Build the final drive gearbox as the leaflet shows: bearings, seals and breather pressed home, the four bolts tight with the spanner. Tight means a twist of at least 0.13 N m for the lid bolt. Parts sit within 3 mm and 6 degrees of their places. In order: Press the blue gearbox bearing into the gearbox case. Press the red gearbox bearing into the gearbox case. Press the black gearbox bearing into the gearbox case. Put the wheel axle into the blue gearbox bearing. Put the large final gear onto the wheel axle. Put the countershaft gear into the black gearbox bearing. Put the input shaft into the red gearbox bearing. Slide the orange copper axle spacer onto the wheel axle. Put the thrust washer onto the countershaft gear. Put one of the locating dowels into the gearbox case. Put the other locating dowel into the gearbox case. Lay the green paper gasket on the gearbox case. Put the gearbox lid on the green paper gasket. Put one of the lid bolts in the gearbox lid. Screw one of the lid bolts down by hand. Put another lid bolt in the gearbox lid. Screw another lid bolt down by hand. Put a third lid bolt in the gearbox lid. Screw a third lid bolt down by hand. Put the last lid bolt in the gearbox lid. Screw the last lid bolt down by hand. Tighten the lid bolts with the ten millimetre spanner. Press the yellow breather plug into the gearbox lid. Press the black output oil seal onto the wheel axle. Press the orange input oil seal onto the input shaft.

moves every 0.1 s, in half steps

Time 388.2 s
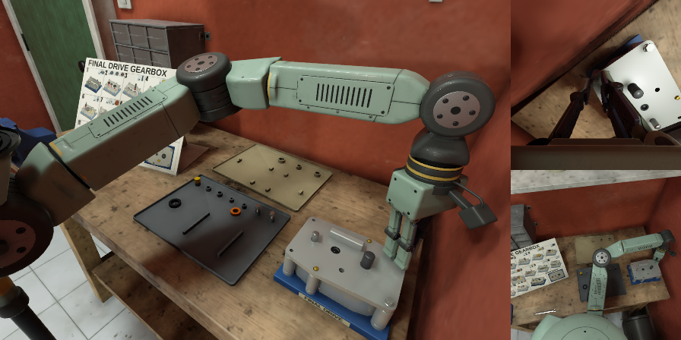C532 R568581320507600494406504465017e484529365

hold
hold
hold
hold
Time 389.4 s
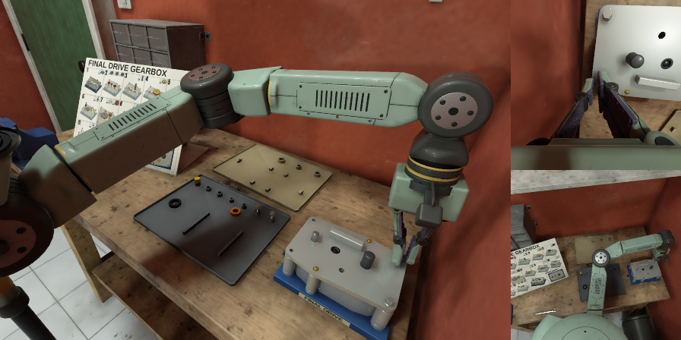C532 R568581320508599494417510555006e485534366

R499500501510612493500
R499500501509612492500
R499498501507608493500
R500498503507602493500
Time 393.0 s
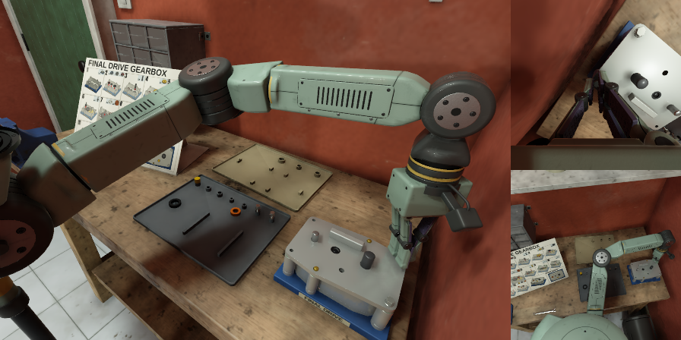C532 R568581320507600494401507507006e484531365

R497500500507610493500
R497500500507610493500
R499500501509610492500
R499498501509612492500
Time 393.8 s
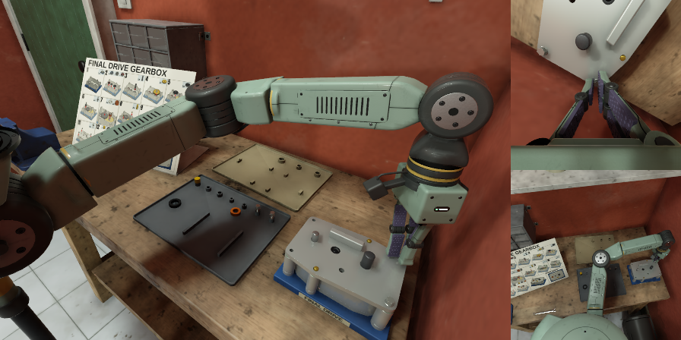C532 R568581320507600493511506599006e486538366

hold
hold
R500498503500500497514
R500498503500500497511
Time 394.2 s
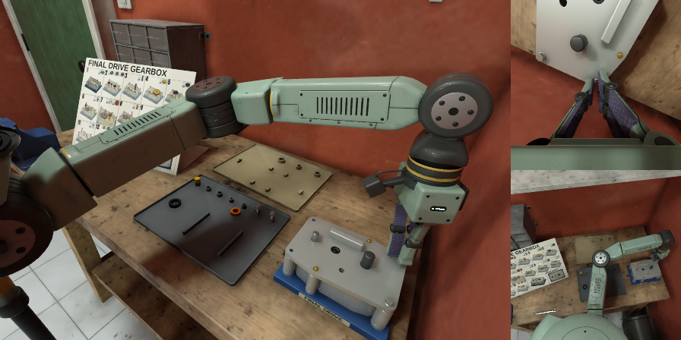C532 R568581320507600493516506599008e486539367

hold
hold
R500502500500492503500
R500502500497454506500
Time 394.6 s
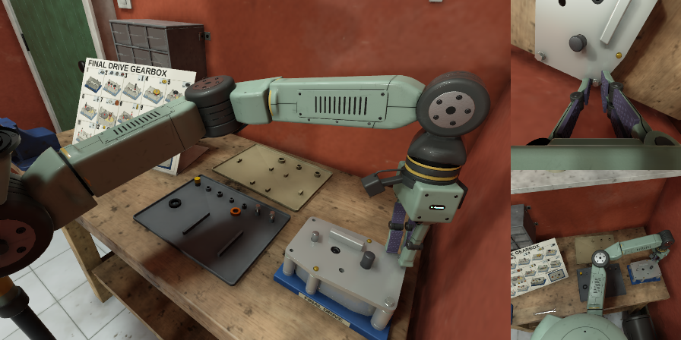C532 R568581320507600493513506599017e486538367

R500500500494412506500
R500500500494394506500
R500498500493392507500
R500500500491392508500
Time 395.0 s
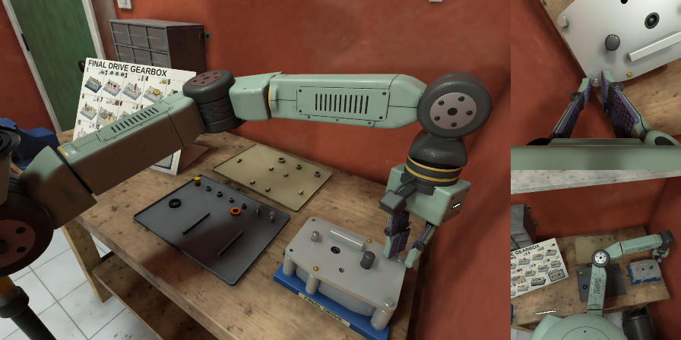C532 R568581320507600494443509582017e485536366

R500500500491390508500
R500500500493390507500
R500500500494390508500
R500500500494390508500
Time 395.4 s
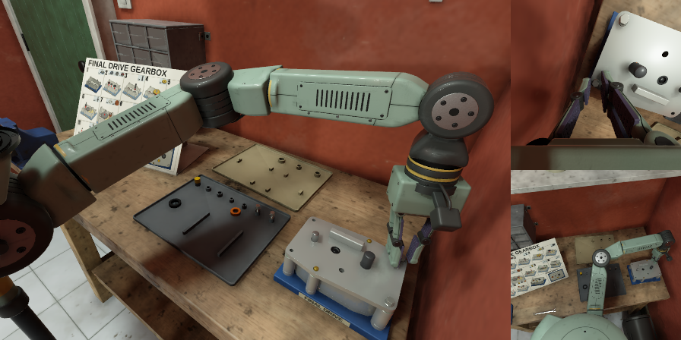C532 R568581320506600494401507512017e485532365

R500500500493398507500e494476494
R500500500494438503500
R500498500499478501483
R500500500
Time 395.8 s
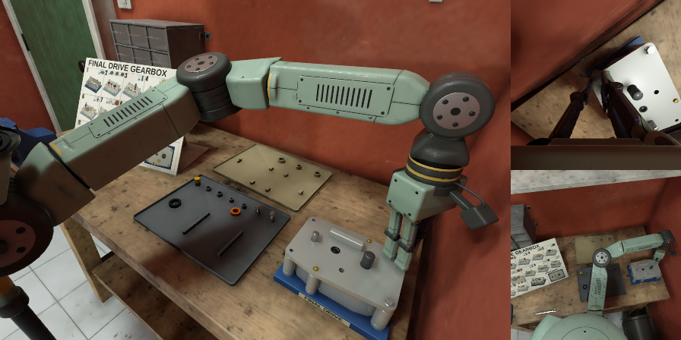C532 R568581320506600494407504463017e484529365

hold
hold
hold
hold
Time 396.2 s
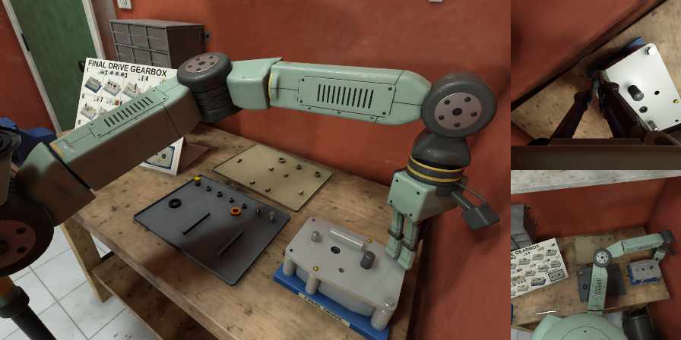C532 R568581320506600494407504463007e484529364

hold
hold
R497500500500508500500
R497500500503548497500
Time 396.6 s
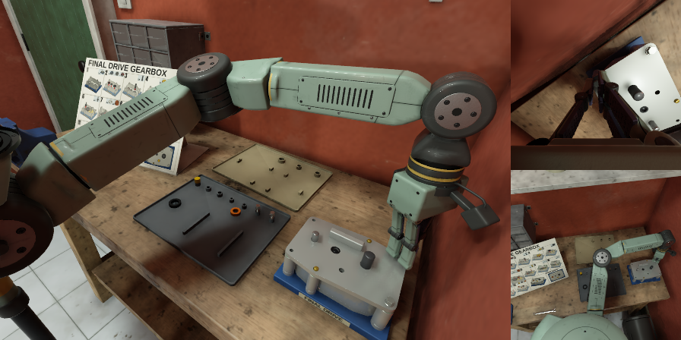C532 R568581320507600494406504465006e484529365

R497500500506588494500
R497500500507606493500
R497500500507612493500
R497500500507612493500
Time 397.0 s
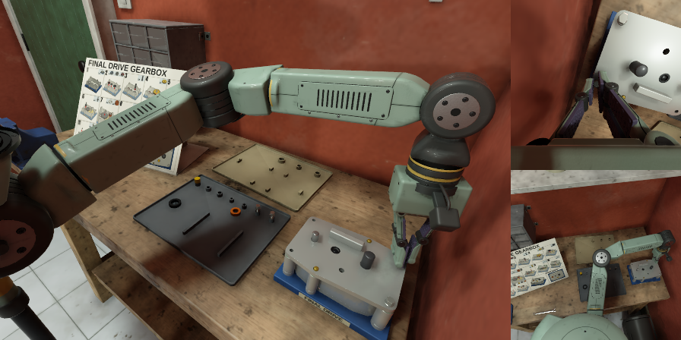C532 R568581320507600494407509536006e485533366

R499500501509614492500
R499500501509610492500
R499500501509610492500
R499500501509610492500
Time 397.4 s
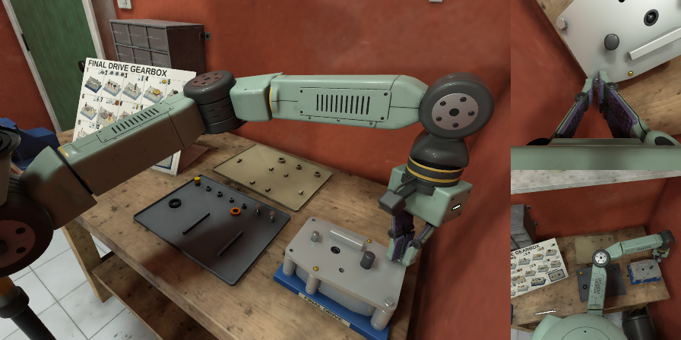C532 R568581320507600494466508594006e485537366

R500500503507604493500
R500500503504562496500
R500500503501522496500
hold
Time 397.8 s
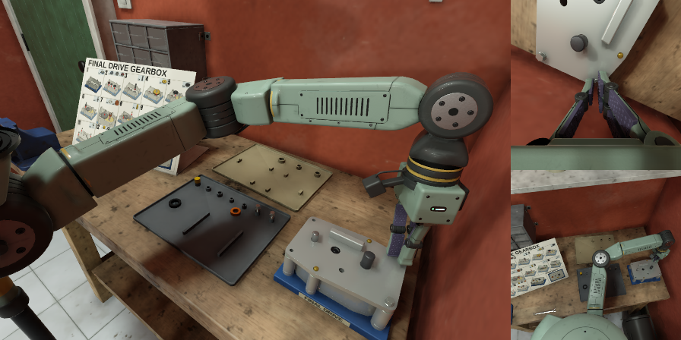C532 R568581320507600493516506599006e486539367

hold
R500500503500498500515
R500500503500498500511
hold
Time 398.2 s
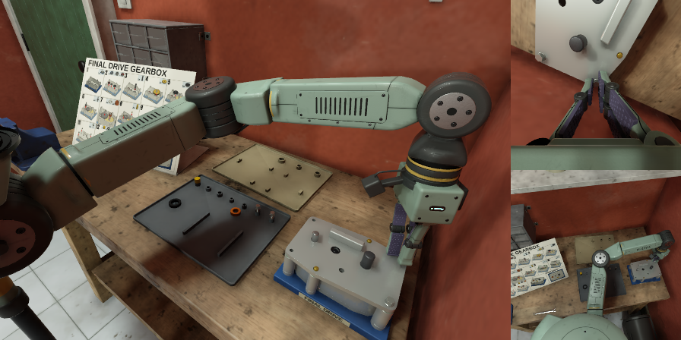C532 R568581320507600493516506599011e486539367

hold
R501500499500492500500
R500500500497454503500
R500500500493412507500
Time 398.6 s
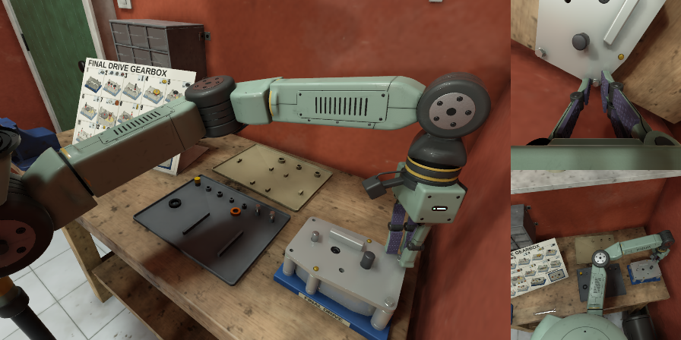C532 R568581320507600494501506600017e485538367

R500498500491394508500
R501498499491390508500
R500500500493390507500
R500500500493390507500
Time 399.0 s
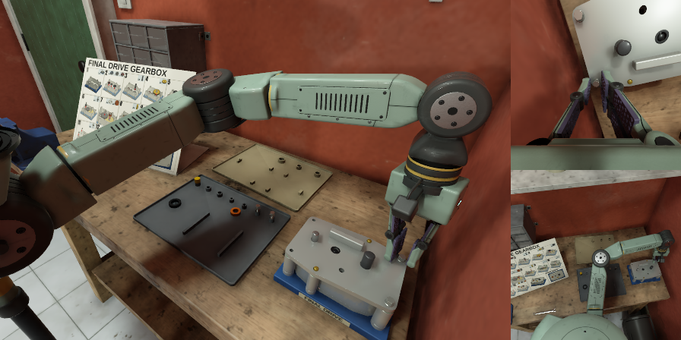C532 R568581320507600494427510567017e485535366

R500500500491392508500
R500500500491390508500
R500500500491392508500
R500498500493396507500
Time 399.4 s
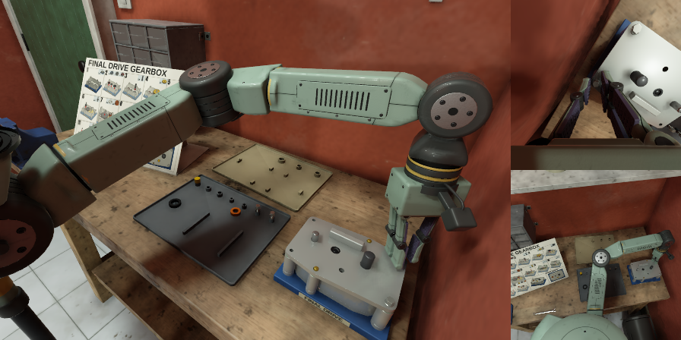C532 R568581320507600493401506492017e484532366

R500500500496436504500e494482497
R499500499499480501483
hold
R500500500
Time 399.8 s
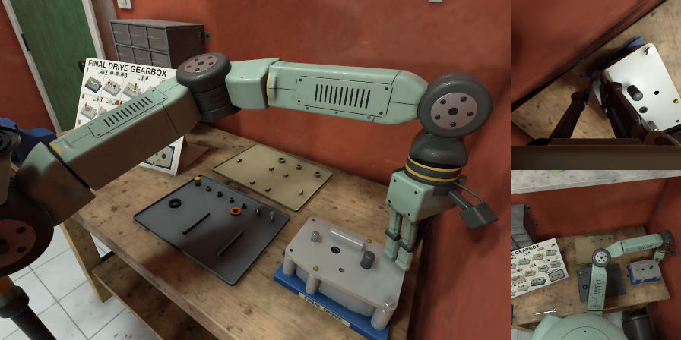C532 R568581320507600494407504464012e483529365

hold
hold
hold
R499500499500508500500
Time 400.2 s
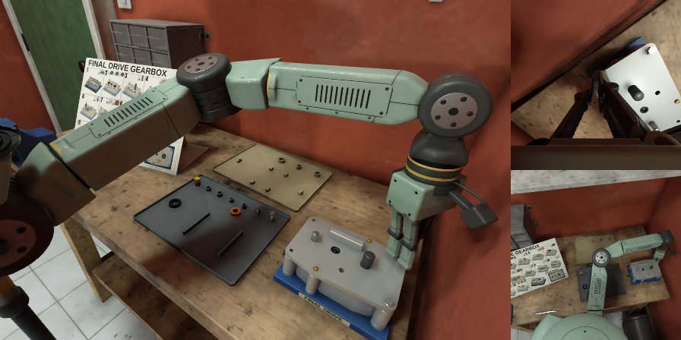C532 R568581320507600494407505464007e483529365

R499500499503546497500
R497500500506588494500
R497500500507606493500
R497500500509612492500
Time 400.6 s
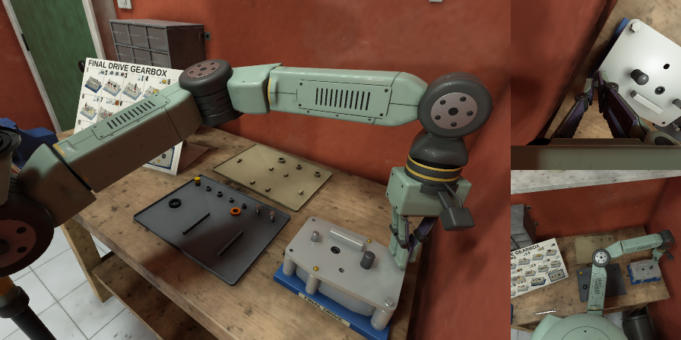C532 R568581320507599493402508516006e484532366

R497500500509612492500
R497500500509612492500
R499500501509612492500
R499500501510614493500
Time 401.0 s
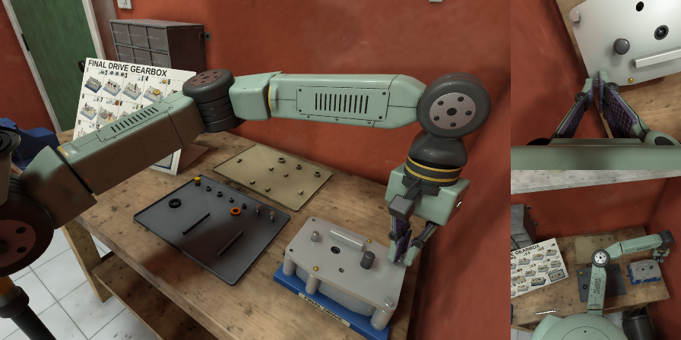C532 R568581320508599493447510585006e485536367

R499500501510610493500
R500500503509602492500
R500500503504564493500
R500500503501520499500
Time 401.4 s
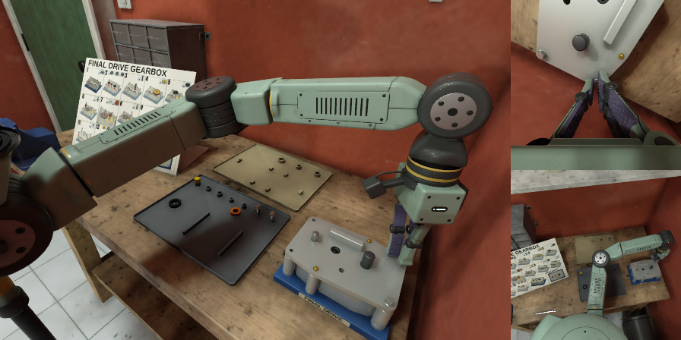C532 R568581320507600493514506599006e486539367

hold
R500500503501500499500
hold
hold
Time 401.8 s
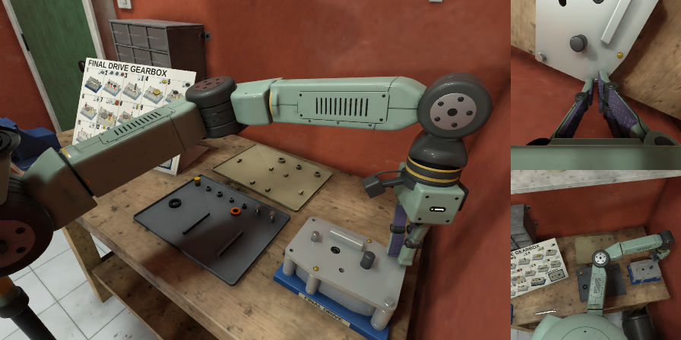C532 R568581320507600494516505599006e486539367

R500500503500498500515
R500500503500498500511
hold
hold
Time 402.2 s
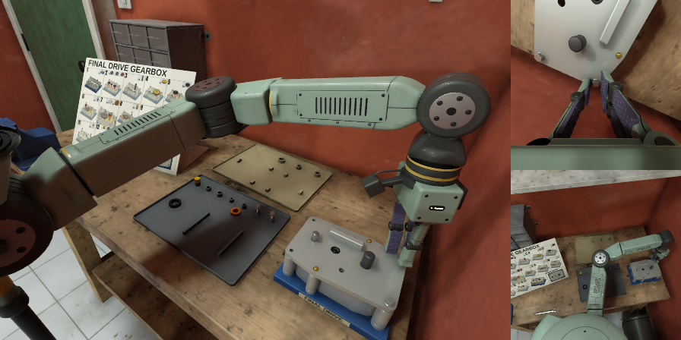C532 R568581320507600494515505599017e486539367

R500500500500492500500
R500500500497454503500
R500500500493412507500
R500498500493394507500
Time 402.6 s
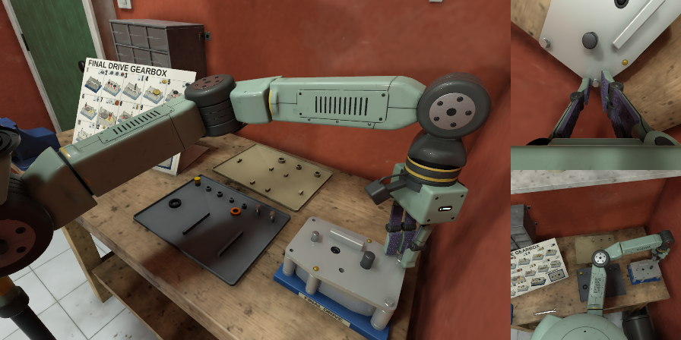C532 R568581320507600494481508598017e485538367

R500498500493392507500
R500500500493390507500
R500502500491390508500
R501500499490390507500
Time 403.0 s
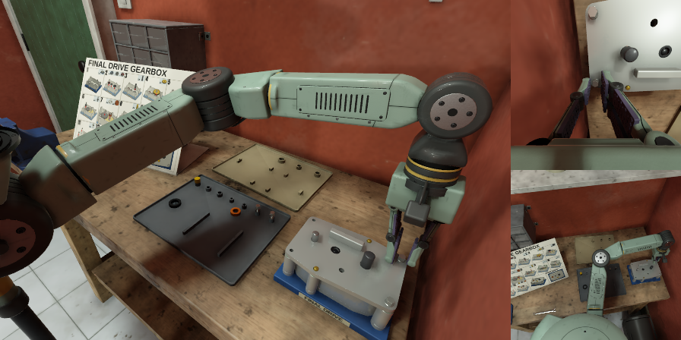C532 R568581320507600494415509552017e485535366

R500498500493388507500
R500498500493392507500
R500500500493400507500
R500502500496436504500
